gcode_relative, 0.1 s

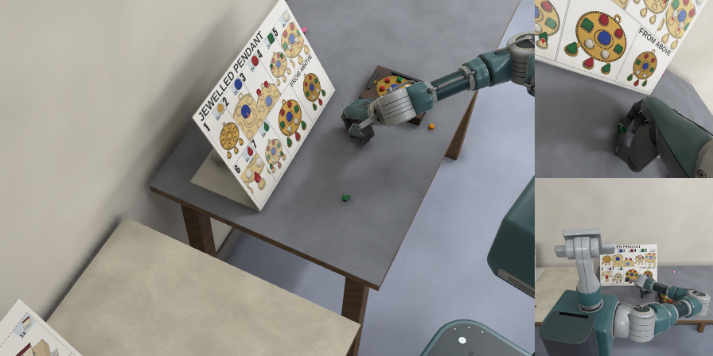R 568 -158 -3, 0 0 -100, 96 -29 0, 2, tips 18 34 106, 19 58 108, 6 44 69, -10 40 61, -21 40 55. Base. Camera -24 870 1471, 38 -44 -81, -78 -62 -3

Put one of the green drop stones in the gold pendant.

G91 G1 X-0.3 Y-0.3 Z6.2 A0.0 B0.0 C0.0 S0.0
M100 (little) -0.5 -0.2 -1.4
